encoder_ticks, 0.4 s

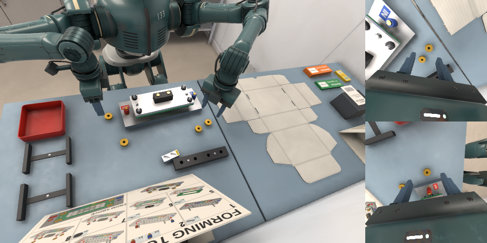R joints 111 63 -88 123 -70 101 -18, 352 -243 948, 0 2 -100, -98 18 1, 71. L joints 117 23 -108 81 -65 88 -8, 505 102 946, 0 1 -100, 88 47 1, 52. Torso joints 254. Base. Camera 769 -238 1440, -43 36 -83, 45 88 16
3310,2765,1048,3443,1254,3199,1846,71,3385,2307,815,2974,1314,3046,1959,52,254,0,0,2048

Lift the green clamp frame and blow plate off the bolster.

3321,2792,1061,3433,1263,3227,1758,82,3421,2253,872,3054,1350,3056,1936,72,254,0,0,2048
